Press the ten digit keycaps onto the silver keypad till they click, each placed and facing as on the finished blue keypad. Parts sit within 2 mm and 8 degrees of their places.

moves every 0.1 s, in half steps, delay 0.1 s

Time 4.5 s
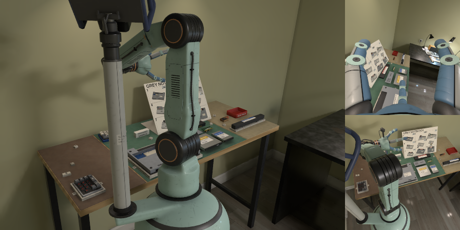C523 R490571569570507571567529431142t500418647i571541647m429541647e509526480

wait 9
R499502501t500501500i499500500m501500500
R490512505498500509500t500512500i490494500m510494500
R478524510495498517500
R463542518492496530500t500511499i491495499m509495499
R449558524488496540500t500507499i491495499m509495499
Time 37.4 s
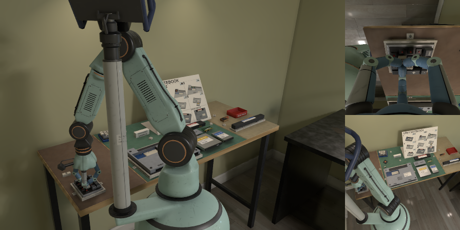C523 R420679494499600500488500599003t500491633i508505633m492505633e462541492

R500504500t500501500i499499499m501499499
R500504500t500503498i496497497m504497497
R500506500m505497497
R500508500i495497497
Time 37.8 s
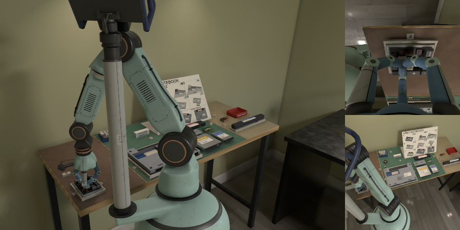C523 R420680494499600500488500599000t500492633i507504633m493504633e461541492

R500508500
R500514500t500509494i488493491m511493491
R500518500t500514489i482490483m518490483
R500522500t500517487i478488479m521488479
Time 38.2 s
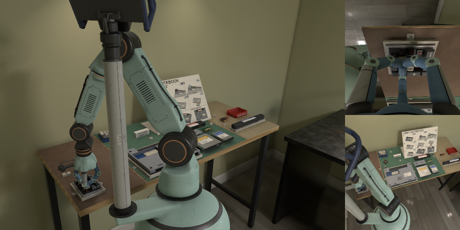C523 R420681494499600500488500599000t500492633i507504633m493504633e461542492

R500526500i480489481m520488481
hold
Rt500515490
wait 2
R499506501t500512491i483490485m517490485
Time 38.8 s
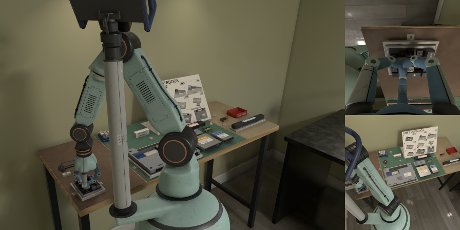C523 R420681494499600500488500599000t500494631i506503631m495503631e460542492

R496486504t500500497i495497494m505497494
R483458519502504504500t500487501i510506500m490506500
R467440537505506510500t500485501i515509502m484509502
R451450555505508512500t500485502
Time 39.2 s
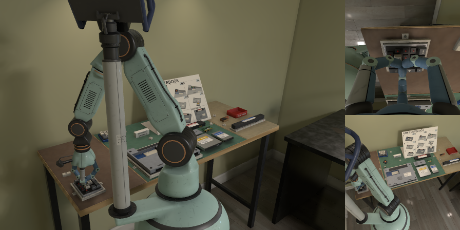C523 R417675497497600501490499599006t500487631i509505630m491505630e464540492

R436470569504508514500m491505502
R426492576502508507500
R426508576500510497500i502501500
R433524569497510489500
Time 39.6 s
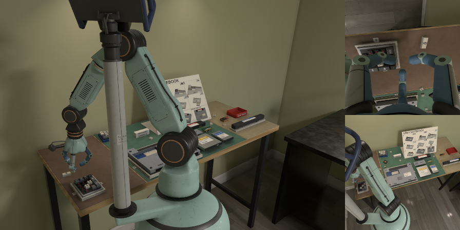C523 R403670512491600503496497600031t500476632i520511633m479512633e464541496

R441534560495508488500
R460536542498506490500
R481528521500502494500
R493514507
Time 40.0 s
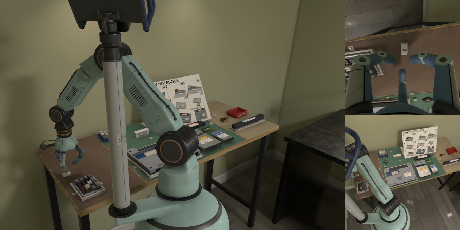C523 R392677523500600500501500600032t500476632i521512633m479512633e451553503

hold
hold
hold
hold
R499514499
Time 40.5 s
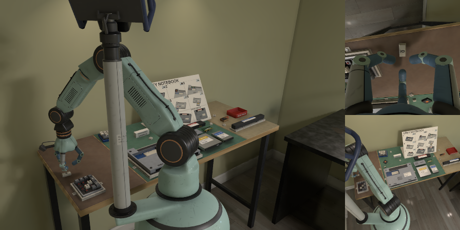C523 R391678524500600500501500600032t500476632i521512633m479512633e450554504

R496528499500498500500
R496534499
R499534499
R499532499
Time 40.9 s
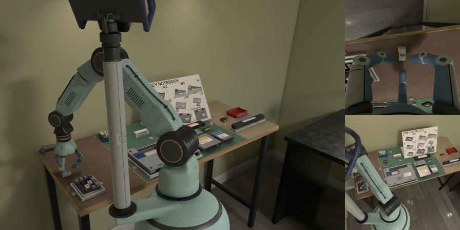C523 R391683523500600500500500600032t500476632i521512633m479512633e447557505

R500524500
R500514500
hold
hold
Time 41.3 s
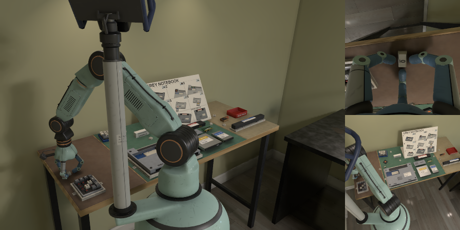C523 R391688523500600500500500600032t500476632i521512633m479512633e445560506

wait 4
Rt500506500i495497500m504497500
R500500500499498499500
Rm504498500
R500500500500500500500t500503500i495497500m505498500
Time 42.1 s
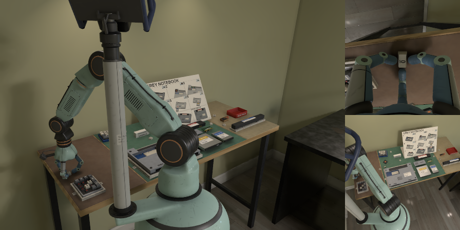C523 R391688523500600500499500600025t500480632i518510633m482510633e445560506

Rt500503500i495497500m505498500
Rt500503500i495497500m505497500
R500498500t500498500i500500499m505497500
R501484499t500501499i497498498m501499499
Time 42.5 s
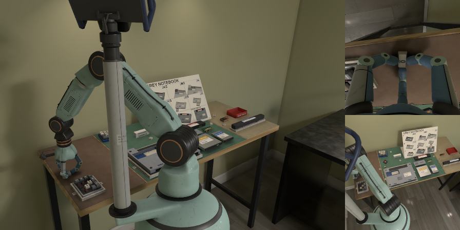C523 R391688523500600500499500600018t500482633i515509634m486508633e445560506

R498466493500500503500t500503497i494497495m504498496
R490452469500498508500t500504498i495497497m502499497
R481446443501498511500t500503498
R475456421501496517500m501499499
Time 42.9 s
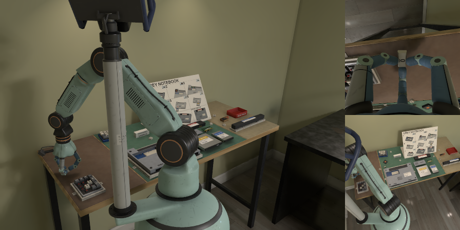C523 R390681520497600500499500600017t500481633i514509633m488507632e448555503

R468468407501496520500
R468472401501496523500i496496497
R469474403501494523500
R472474408503494521500
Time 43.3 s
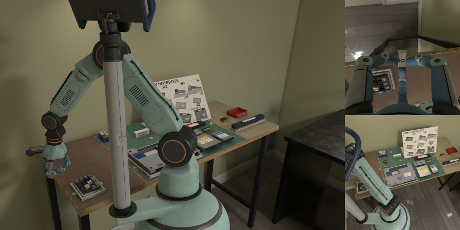C523 R383673501483598502496498600017t500481633i514509633m488507632e452548493

R473476416501496520500t500504498
R478484437501498514500t500503498m501500500
R486490458499498510500
R493496481i496495497
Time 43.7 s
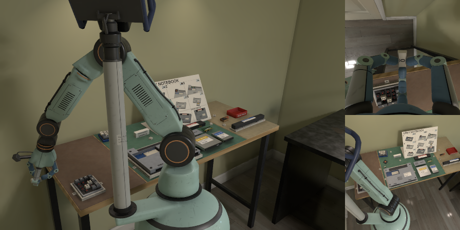C523 R377668484469595503494495600017t500481633i514509633m488507632e454545485

hold
R500500500
hold
hold
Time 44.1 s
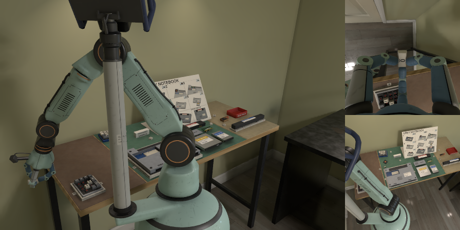C523 R376668481467594502493496600017t500481633i514509633m488507632e454544484

B501498500
Rt500504498 B502494500
B504490500
Ri496494496m502500500 B505486500
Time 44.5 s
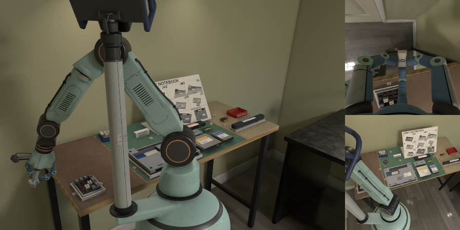C523 R377668482467594502493495600017t500481633i514509633m488507632e455544484

B507482500
B508478500
B509474500
B510472500
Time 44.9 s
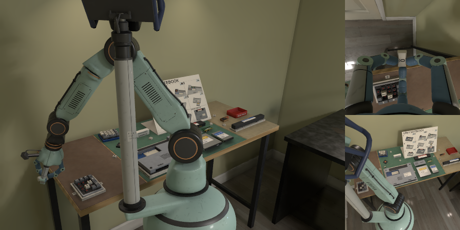C523 R384668488467594502493496600016t500481633i514509633m489507632e461544490

B512469500
B513467500
Rt500505497m501499499 B513466500
Ri495494495 B513464501
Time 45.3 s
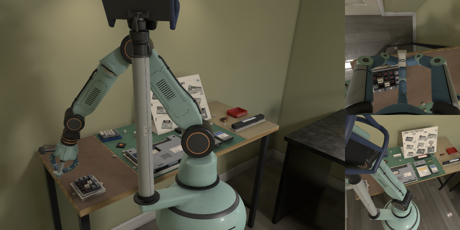C523 R395668497467594502493496600016t500481633i514509633m489507632e472544499

B514463501
B514462500
B514463500
B514463500
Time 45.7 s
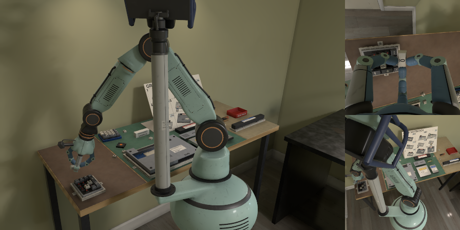C523 R409667508467594502493496600016t500481633i514509633m488507632e486544510

B513464500
B513466500
B512467500
B511470500
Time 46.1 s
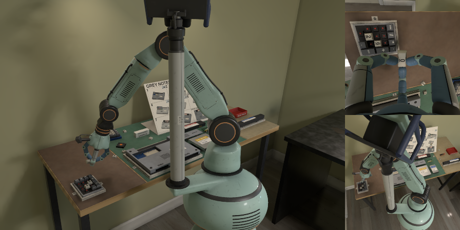C523 R422667519467594502493496600016t500481633i514509633m488507632e499544521

B511472500
B510475500
B508478500
B506482500
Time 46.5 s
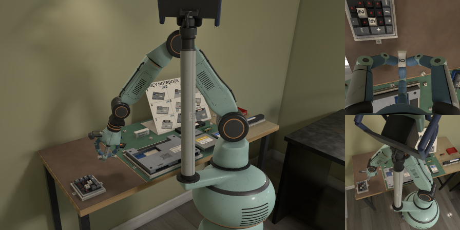C523 R432667527467594502493496600016t500481633i514509633m488507632e509544529

B505486500
B504490500
B502495500
hold
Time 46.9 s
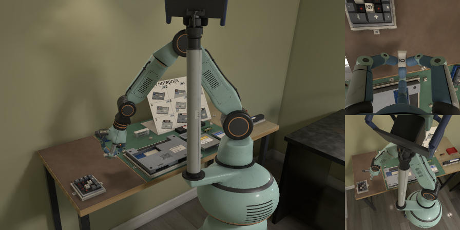C523 R436667531467594502493496600016t500481633i514509633m488507632e514544534

hold
hold
hold
R496502486500500497500
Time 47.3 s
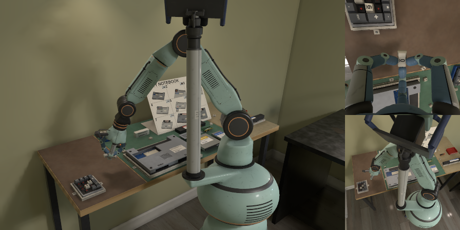C523 R436668531467594502493496600016t500481633i514509633m488507632e515544534

R488504468501498493500
R479508446501496487500
R475510429499496483500
R472512418499496480500
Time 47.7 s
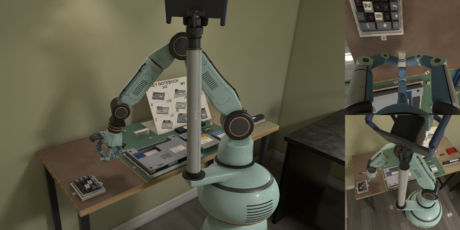C523 R433669522474597502491496600016t500481633i514509633m488507632e511546531

R470512411499496480500
R468512410499496480500
R468514412499496480500
R470518419499496480500
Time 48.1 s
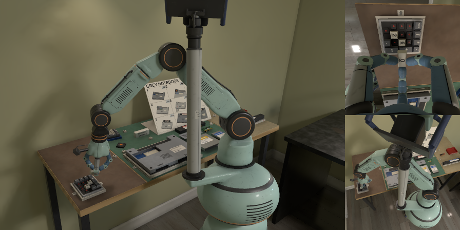C523 R427671503489599501487498599016t500481633i514509633m488507632e501555521

R475522432498498485500
R483524456498498490500
R493522478
R498514493
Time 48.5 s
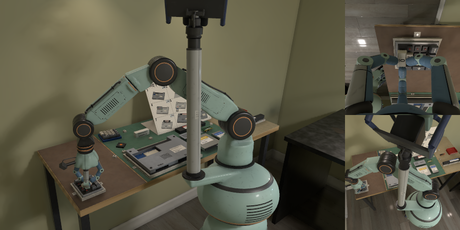C523 R423676490500600500485500599016t500481633i514509633m488507632e492566512

hold
hold
hold
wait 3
R502506504501502499500i496494497
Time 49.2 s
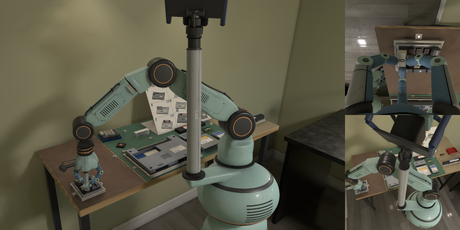C523 R422677490500600500485500599016t500481633i514509633m488507632e492567511

R502512507501504499500m501500500
R500514506t500504497
R500514503
Rt500504498i497495497
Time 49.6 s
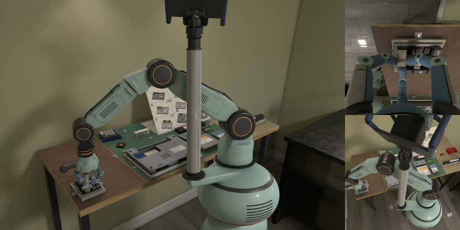C523 R423680491500600500487500599016t500481633i514509633m489507632e491568512

hold
hold
hold
hold
